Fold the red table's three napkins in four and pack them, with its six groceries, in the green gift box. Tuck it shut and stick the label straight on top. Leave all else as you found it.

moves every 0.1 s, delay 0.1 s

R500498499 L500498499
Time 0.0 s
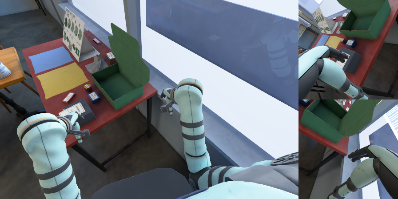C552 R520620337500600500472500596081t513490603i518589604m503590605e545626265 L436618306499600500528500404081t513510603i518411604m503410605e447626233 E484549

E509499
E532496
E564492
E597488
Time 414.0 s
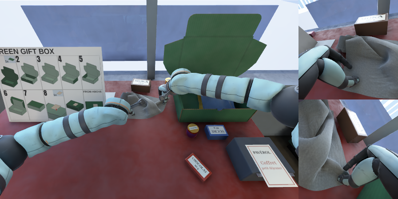C544 R516616366501600500461500592005t513526604i513551606m506537562e579553296 L479616348537589526558499419010t513475605i513443606m505463563e410583284 E500530

Rt500504500 Lt500495500i500506500
Rt500505500i501493499 Lt500495500i501506500
Ri501492498 Lt500495500i501507500
Rt500505500i501493498 Lt500495500i501507500
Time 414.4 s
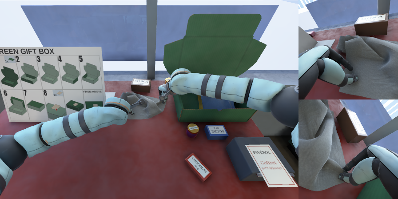C544 R516616366501600500461500592000t513530605i514545606m506537562e579553296 L479616348537589526558499419004t513471605i513447606m505463563e410583284 E500530

Rt500505500 Lt499495500i500507500
Rt500502499i501496499 Lt500495500i501508499
Rt500507497i501491497m500500499 L501502499t500495500i501509498
Rt501510496i502488495m500500497 Lt500494500i501508498
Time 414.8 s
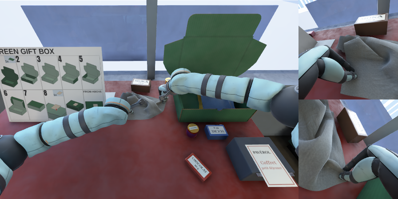C544 R516616366501600500460501592000t513532605i514544606m506537562e579553296 L479616348537589525558499418000t513466605i514455606m505463563e410583285 E500530

Lt499493499
Ri502489496m500500497 Lt500494498i501506498m500500499
Rm500500497 Lt500488496i502512496m501500497
Lt500488496
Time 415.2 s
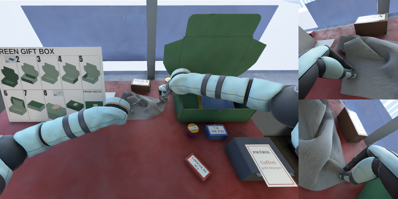C544 R516616366501600500460501592000t513532605i514543605m506537560e579553296 L479616348538589525558499418000t513465606i514456606m505463562e410583285 E500530

Rm500500497 Lm500500497
Li501512495m500500497
Rm500500497
Lm500500497
Rm500500498
Rm500501498 Lm500500497
hold
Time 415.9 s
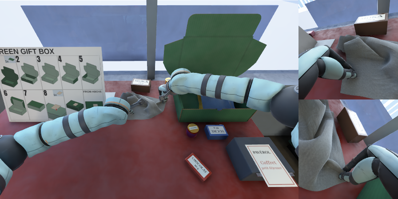C544 R516616366501600500460501592000t513531605i514543605m506537555e579553296 L479616348538589525558499418000t513464606i514457605m505463557e410583285 E500530

Lm500500498
Lm500499498
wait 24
R500498499 L501499499
R500495498 L501495499
R499490497 L500490499
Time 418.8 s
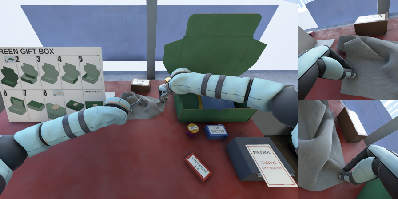C544 R516616365501600499460501592000t513531605i514542605m506538553e579552296 L479616348538589525558498418000t513464605i514457605m505462553e410583284 E500530

R499485497 L500486498
R500484496 L500484497
R500486496 L500485498
R499489498 L500488499t501496498i501504499m500500501
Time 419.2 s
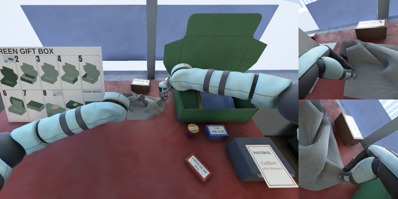C544 R516610364501600500460501592000t513531605i514542605m506538553e580549295 L479610347538589525558499418000t512464605i514457605m505462553e409581285 E500530

R499492499 L500491499t501497498i501503499m500501504e500494503
R500495499 Li501503499m500501505
Lt500497498i500503499m500501505
Li500502499m500500504
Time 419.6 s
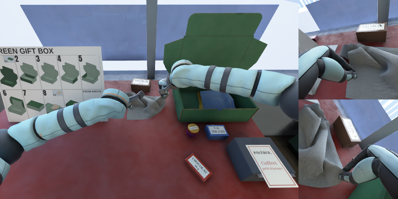C544 R516608364501600500460501592000t513531605i514542605m506538553e580548295 L479608347538589525558498419000t513466605i515458605m505463557e409578286 E500530

hold
hold
Lt500496499i501500500
Lt500496499i500499500m500500501
hold
Lt500496499
Lm500500501
Lt500497499
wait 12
Lt500496498
hold
hold
Lt501495498i501501499m500500499
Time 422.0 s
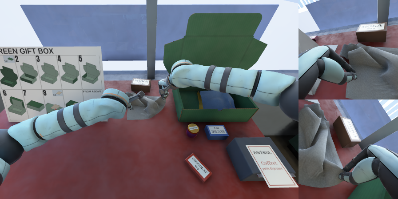C544 R516608364501600500460501592000t513531605i514542605m506538553e580548295 L479608347538589525558499418000t512467604i515458605m505463561e409578286 E500530

Lt501494498m500500498
Lm500500497
L501499498t500501500i500494501m500500499
L502499497501499500500t500515501i499479503m500500501
L502500497501497501500t500524500i498473502m500500503
L502502497501496501500t500523500i498474500m500500503
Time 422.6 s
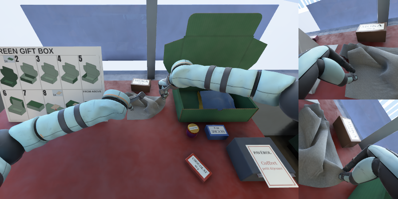C544 R516608364501600500460501592000t513531605i514542605m506538553e580548295 L480608347537589526559499419003t512473605i515451607m505463560e409579286 E500530

L503502497501497500500i498483498
L502502497501497500500t500506499
L501503497i499497498
R500498498 L500503498
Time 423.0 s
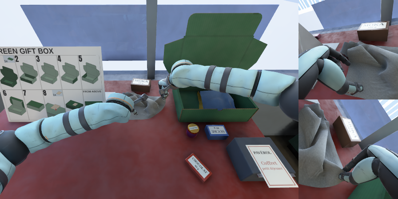C544 R516608364501600500460501592000t513531605i514542605m506538553e580548295 L480610346535589529563501422032t512491604i513430606m505463562e411580286 E500530

L500503499t500499500
L501503499
L501503498
L501503498i500501500
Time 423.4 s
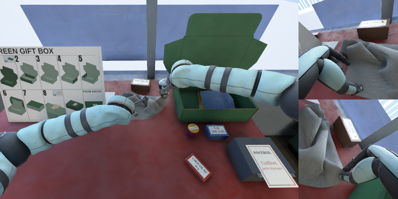C544 R516608364501600500460501592000t513531605i514542605m506538553e580548295 L480612346535589529563501422031t512491604i512430605m505463562e412582286 E500530

L500502498
L500501499
hold
hold
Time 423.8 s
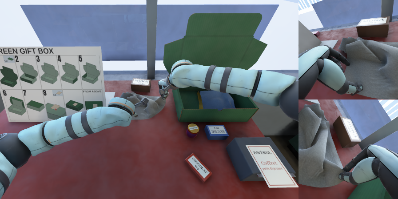C544 R516608364501600500460501592000t513531605i514542605m506538553e580548295 L481613346535589529563501422031t512490604i513431605m505463562e412582285 E500530

hold
L500500499
L500501499
L500502498
L500503498500499500500
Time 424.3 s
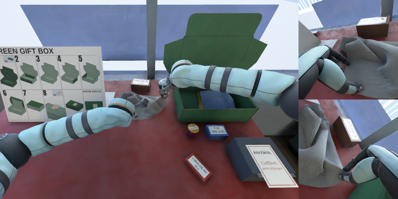C544 R516608364501600500460501592000t513531605i514542605m506538553e580548295 L481614346535589529563501422031t512490604i513431605m505463562e412583285 E500530

L500503499
L500503499
L500503499
hold
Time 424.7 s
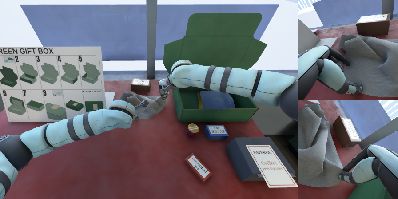C544 R516608364501600500460501592000t513531605i514542605m506538553e580548295 L481616346535589529563501423031t512490604i513431605m505463562e412584285 E500530

L500502499
hold
Lt500499501
hold
Lt500497501i500503500
Lt499495500i500505500
hold
Li500505500
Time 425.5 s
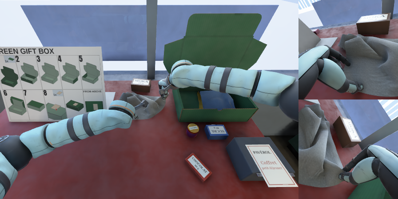C544 R516608364501600500460501592000t513531605i514542605m506538553e580548296 L480616346535589529563500423028t514489605i513433606m505463562e412584285 E500530

Li500505500
Lt499495500i500505500
Li500505500
Li500505500
Lt499495500i500506500
Li500506500
Lt499495499i500507499
Lt498494499i499507499
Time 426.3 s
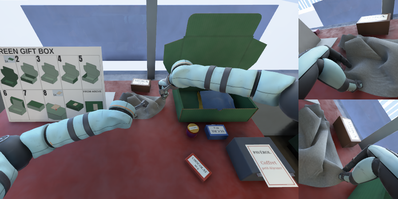C544 R516608364501600500460501592000t513531605i514542605m506538553e580548295 L480616346535589530564501423023t514487605i513439606m505463562e412584285 E500530

Li499507499
Lt498495500
Lt499496500i500505500
Lt499496500i500505500
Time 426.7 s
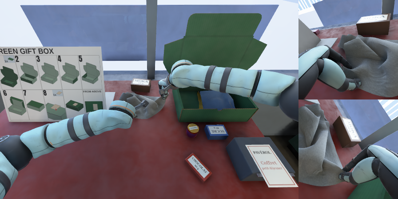C544 R516608364501600500460501592000t513531605i514542605m506538553e580548295 L480616346535589530564501423016t514483604i513444605m505463562e412584285 E500530

Lt499495500i500505500
Lt499495500i501506500
Lt499495500i501507500
Lt499495500i501508500
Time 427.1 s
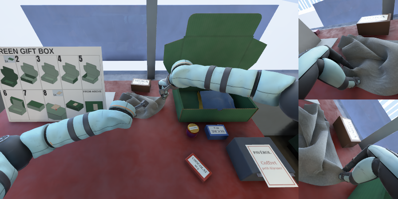C544 R516608364501600500460501592000t513531605i514542605m506538553e580548295 L480616346535589530564501423011t514478605i513447606m505463562e412584285 E500530

Lt499495500i500508499
Lt499494500i501509499
Lt499494500i501509498
Lt499494500
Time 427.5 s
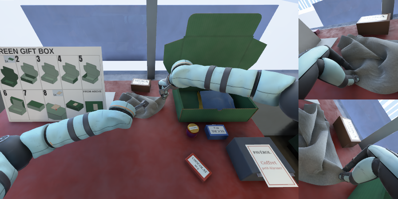C544 R516608364501600500460501592000t513531605i514542605m506538553e580548296 L480616346535589530563501423002t514474605i514455606m505463562e412584285 E500530

Lt499493499i501505498
Lt498493499
Lt498492499i500503499
Li500503499
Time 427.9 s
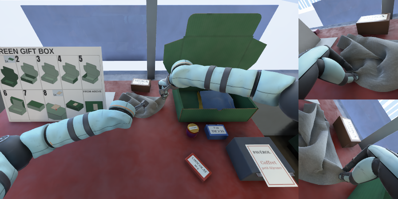C544 R516608364501600500460501592000t513531605i514542605m506538553e580548296 L481616346535589529563500423000t514470605i515458605m505463562e412584285 E500530

Lt498498499
Lt499493498
Lt499489496i501508497m500500498
Lt500486495i502510496m500500497
hold
Lt499486496m500500497
Lm500500497
hold
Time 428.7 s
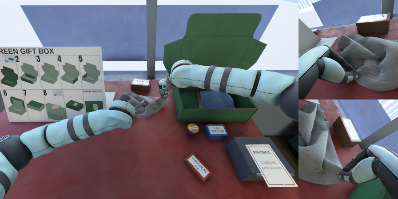C544 R516608364501600500460501592000t513531605i514542605m506538553e580548296 L481616346535589529563500423000t515469605i515457605m505463559e412584285 E500530

Lm500500497
hold
Lm500500498
Lm500500498
L500499500m500500498
L499495500
L499490499m500499498
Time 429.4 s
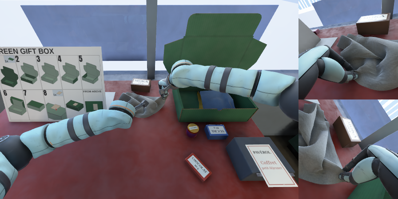C544 R516608364501600500460501592000t513531605i514542605m506538553e580548296 L481616346535589529563500423000t515468605i515457606m505463555e412584285 E500530

L499486498t499491497i501508497m500499499e500492504
L500484497t498493498i500506498m500500501
L500484497500500501500m500501502
L499487499m500501503
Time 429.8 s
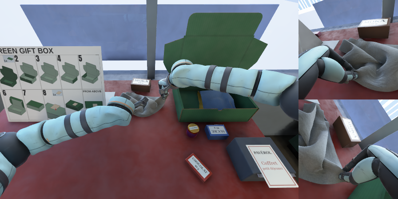C545 R516607364501600500460501592000t513531605i514542605m506538553e580547295 L480611345535589529564501423000t515468605i515456606m505462553e412581285 E500530

L499492499
L500495499m500500502
hold
hold
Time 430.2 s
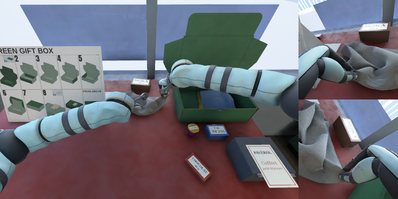C545 R516607364501600500460501592000t513531605i514542605m506538553e580547295 L480608345534589529564501423000t514468606i514456606m505463556e412580286 E500530

hold
R500495497500503501500 L498496498500501500500
R501490494500506502500 L495492497500502500500
R501485491500509503500e503488498 L492489497499503501500
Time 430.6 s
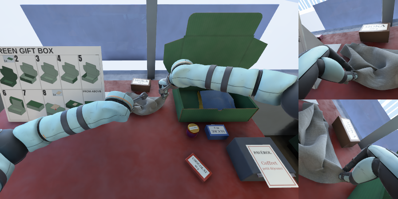C545 R516606363500600499463500593000t513531605i514542605m506538553e580547295 L479607345534589529563501422000t514468606i514456606m505463556e411579286 E500530

R501482489499511503500 L490487497499505501500
R501482488499512503500 L490485496499505501500
R501484487499512503500 L491486496499505501500
R501484488500512503500 L493486497499505501500
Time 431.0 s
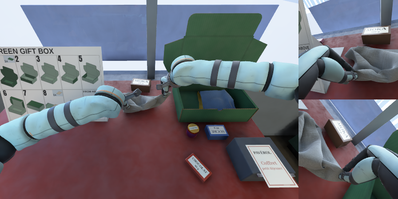C544 R516600359495600499479500598000t513531605i514542605m506538553e583541294 L475602344535590525558501418000t514468606i514456606m505463556e406576285 E500530

R502486487500512504500 L493486497499504501500
R501487486500512504500 L494487496499504501500
R501487486500512504500 L495487496499504501500
R501488485500512505500 L495487496500503501500
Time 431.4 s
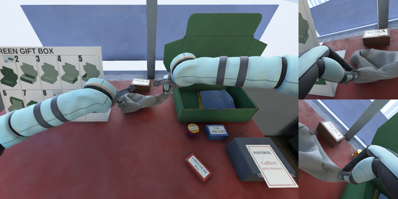C544 R516594354489599501498499600000t513531605i514542605m506538553e585536292 L472596342535591521552500414000t514468606i514456606m505463556e402572284 E500530

R501490484500512505500 L495487496500503501500
R501490484501512505500 L496488496499503502500
R501490483501512505500 L496488496499503502500
R502491483500512505500 L497488496499504501500
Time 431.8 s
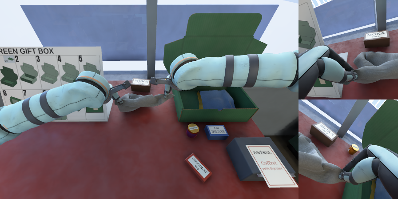C544 R516590348482598504514498599000t513531605i514542605m506538553e587532290 L470592341534592519548500412000t514468606i514456606m505463556e400569283 E500530

R501492483500512504500 L498488497499504501500
R500495486500509503500 L498490497
R500496489500506503500 L499493498500501501500
R501498494500504501500 L500496498500501501500
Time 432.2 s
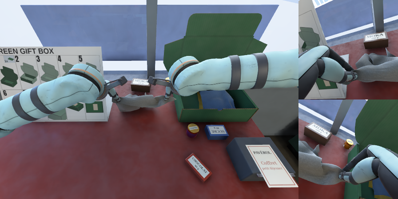C544 R517587341477597509531499595000t514531605i514542605m506538553e588528289 L469588340534593517544500410000t514468606i514456606m505463556e398566283 E500530

hold
hold
R500498499
hold
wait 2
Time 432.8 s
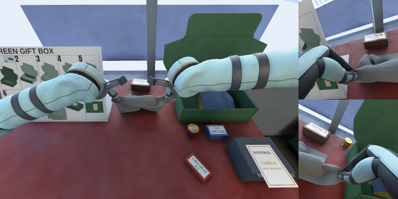C544 R517587340476597509534499594000t514531605i514542605m506538553e588528289 L469587340533593516543500410000t514468606i514456606m505463556e398566283 E500530

hold
E500508
E500529
E500551
E500560
E500547
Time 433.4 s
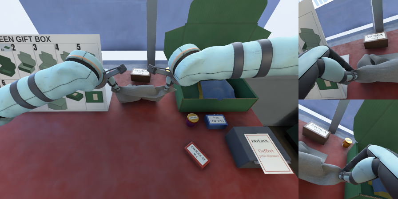C550 R517585341476597509534499594000t514531605i514542605m506538553e588526290 L469585341533593516543500410000t514468606i514456606m505463556e398564284 E500536

hold
hold
hold
hold
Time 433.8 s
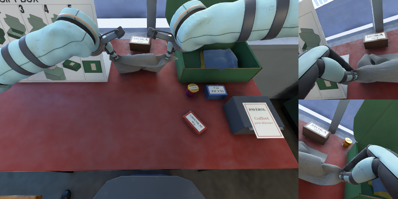C559 R517582344476597509534499594000t514531605i514542605m506538553e588523292 L469582343533593516543500410000t514468606i514456606m505463556e398561286 E500545

hold
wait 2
R500495498 L501495499e500495500
R500489498e500495498 L501489498e500488498
R500482498501500501500e500491496 L500482498501500500500e501483495
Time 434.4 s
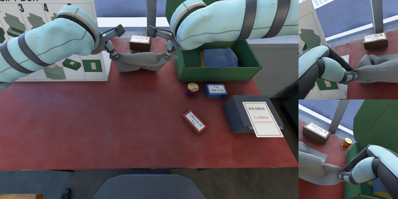C559 R517582344476597509534499594000t514531605i514542605m506538553e588523292 L469582344533593516543500410000t514468606i514456606m505463556e398560287 E500545

R500478497e499488495 L500477498e502478493
R500474497e498485494 L500474497e503475493
R501472498e498483494 L501472498e503474494
R501476499e498485495 L501475499e504478494
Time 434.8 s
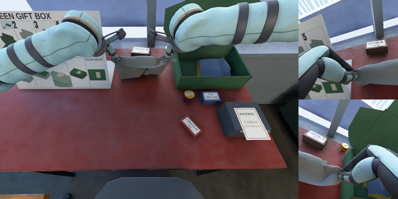C557 R517582349476597510534499594000t514531605i514542605m506538553e588527296 L469582349533593517543501410000t514468606i514456606m505463556e398561290 E500545

R501479500e497485495 L500479500e504480493
R500478500e497484495 L500478500e503478493
R500477499e497484495 L500477498e503478494
R500480499e497485496 L500479498e503481494
